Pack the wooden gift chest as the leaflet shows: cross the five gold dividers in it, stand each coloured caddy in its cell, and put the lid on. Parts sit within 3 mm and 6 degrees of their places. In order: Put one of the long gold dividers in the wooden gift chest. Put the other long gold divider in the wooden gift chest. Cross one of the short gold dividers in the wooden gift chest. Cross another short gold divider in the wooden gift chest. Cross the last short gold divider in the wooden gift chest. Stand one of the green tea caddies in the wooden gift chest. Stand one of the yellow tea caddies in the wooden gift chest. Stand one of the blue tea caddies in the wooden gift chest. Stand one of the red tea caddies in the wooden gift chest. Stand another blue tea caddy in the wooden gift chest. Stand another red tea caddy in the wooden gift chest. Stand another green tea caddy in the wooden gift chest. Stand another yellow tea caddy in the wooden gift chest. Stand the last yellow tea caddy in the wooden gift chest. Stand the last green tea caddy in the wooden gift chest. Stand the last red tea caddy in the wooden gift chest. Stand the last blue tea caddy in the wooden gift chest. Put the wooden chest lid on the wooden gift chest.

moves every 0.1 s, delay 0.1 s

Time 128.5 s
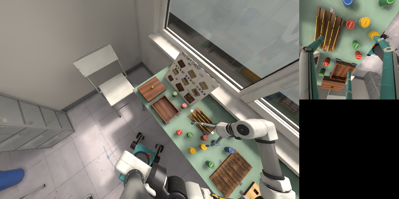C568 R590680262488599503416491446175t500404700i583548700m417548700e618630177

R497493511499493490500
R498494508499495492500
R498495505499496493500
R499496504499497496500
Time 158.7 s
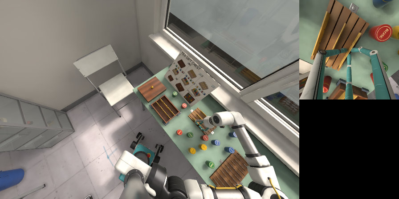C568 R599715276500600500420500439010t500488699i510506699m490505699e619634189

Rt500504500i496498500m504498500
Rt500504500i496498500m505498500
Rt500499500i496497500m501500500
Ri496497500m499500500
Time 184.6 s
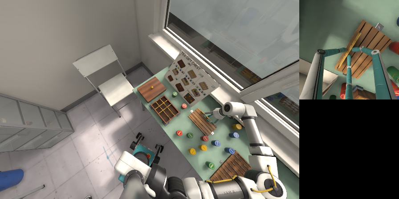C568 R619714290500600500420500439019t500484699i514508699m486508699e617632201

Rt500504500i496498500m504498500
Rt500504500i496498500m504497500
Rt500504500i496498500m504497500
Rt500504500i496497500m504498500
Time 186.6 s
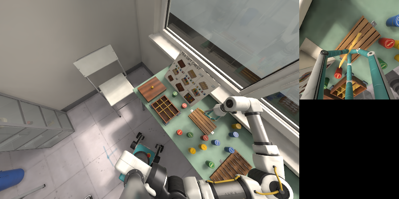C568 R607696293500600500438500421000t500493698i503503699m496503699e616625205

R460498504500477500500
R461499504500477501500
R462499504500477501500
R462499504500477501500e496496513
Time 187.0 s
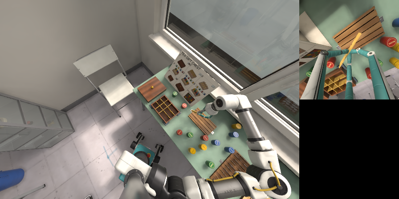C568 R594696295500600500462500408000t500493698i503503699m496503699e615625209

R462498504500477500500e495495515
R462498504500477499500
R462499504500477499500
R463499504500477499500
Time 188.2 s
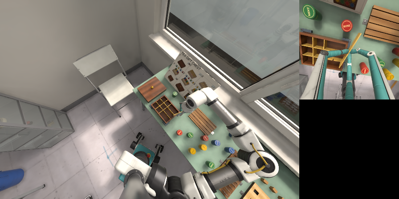C568 R555696299504600502541500409000t500493698i503503699m496503699e606620229

R452504505501482499500
R454510504501486499500
R464517503
R478521502501496499500
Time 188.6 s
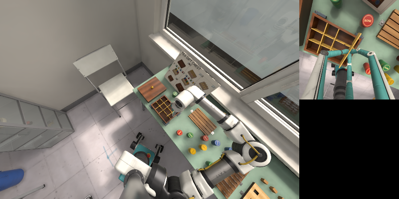C568 R540698301505600503559500419000t500493698i503503699m496503699e600619238

R490517500
hold
R498502499
hold
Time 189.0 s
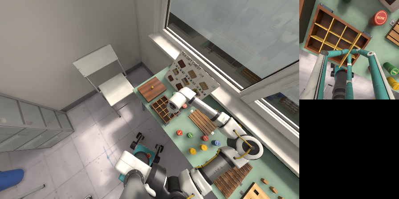C568 R537703301506600504561500421000t500493698i503503699m496503699e600621240

hold
hold
R499499500499500500500
R500500501498500500500
R500501501497500500500
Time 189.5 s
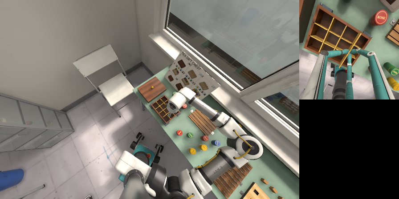C568 R537704301505600503561499421000t500494698i503503699m496503699e600622241

R499502500498500499500
R498503499
R498505499
R498506500
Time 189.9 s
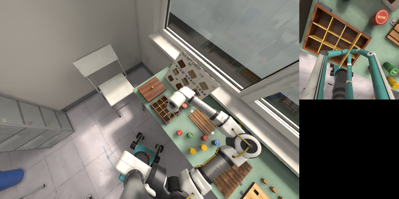C568 R537705301506600501561497421000t500494698i503503699m496503699e599622242

R499505500501500500500
R498504500501500499500
R498502498
R497501498500500500500
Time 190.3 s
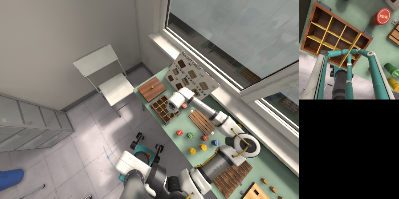C568 R537707301507600502561498421000t500494698i503503699m496503699e599623242

R498500499499500501500
R499501500498500502500
R500501500498500503500
R500502501497500504500
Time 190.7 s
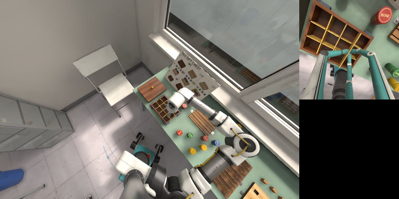C568 R537708301505600500561497421000t500494698i503503699m496503699e599624242

R501502501497500504500
R501503501497500504500
R500504501
R500505500
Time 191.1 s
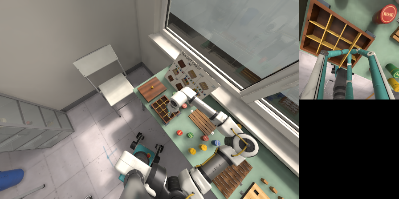C568 R537709301500600497561498421000t500494698i503503699m496503699e600626241

R499506500
R499507500
R499507500
R499507500
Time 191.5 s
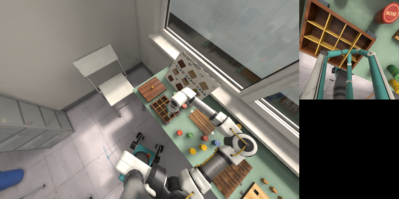C568 R537711301500600497561498421000t500494698i503503699m496503699e601628242

R499506499
R499506499
R499506499
R499505500
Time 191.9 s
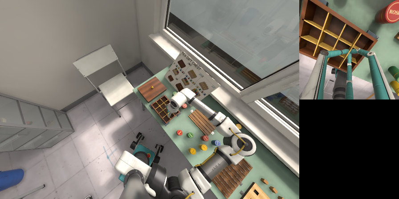C568 R537714301500600497561498421000t500493698i503503699m496503699e601629242

R499503500
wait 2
Rt500515494i480488490m520488490
Rt500504499i495497498m505497498
Rt500499500i501500500m499500500
Rt500499500i501500500m499500500
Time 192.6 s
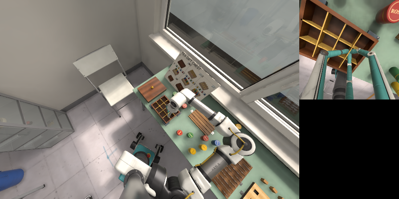C568 R537715301500600497561498421001t500492698i504505699m495505699e601630242

Rt500499500i501500500m499500500
Rt500498500i502501500m498501500
Rt500497500i503501500
Ri504501500
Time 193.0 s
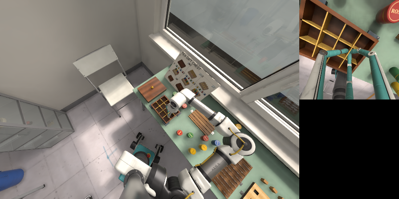C568 R537715301500600497561498421005t500489699i505505698m493506699e601630242

Rt500500499
Rt500502500
R499496499t500502500i504502501m499500500
R499486499502500500500i505502501e501491495
R499472500503502500500
R499456502503506500500m498501500
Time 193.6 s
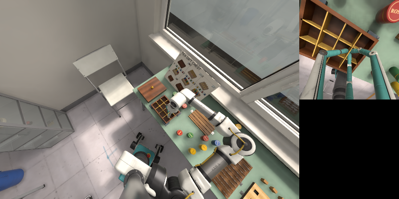C568 R537713301500600498561499421008t500490698i509507699m492506699e601627241

R501451508501511500500t500495500i504501500m495502500
R506460522500517500500t500489501i508504500m490505500
R511475535500520500500t500484501i512506500m487507500
R514489543500522500500t500483501i514508501m485508501
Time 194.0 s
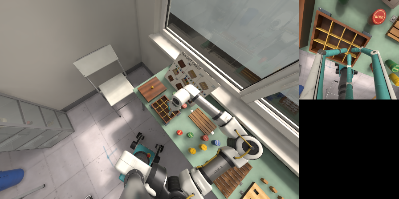C568 R539699306500600500549500413024t500481699i516510699m484510699e599621242

R514496545500523499500t500488500i511506500m489506500
R514498545500523499500
R514499545501523499500t500498500i503501500e482500521
R515500545501523499500
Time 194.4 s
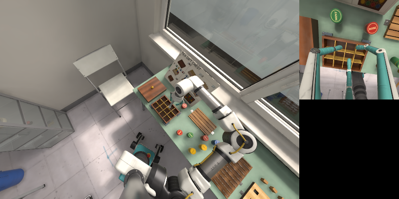C568 R544697321500600499524499403054t500467699i529517699m471517699e593622249

R515501545501523499500
R515504547501523500500
R515508546501521500500
R513510540501515499500
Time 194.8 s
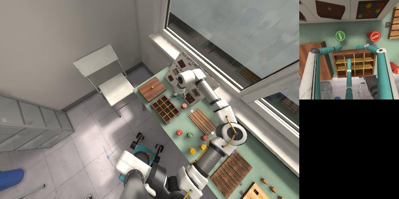C568 R550698336500600499498499400055t500466699i530517699m471517699e586624257

R510509530501509499500
R505505517
R502502507
hold
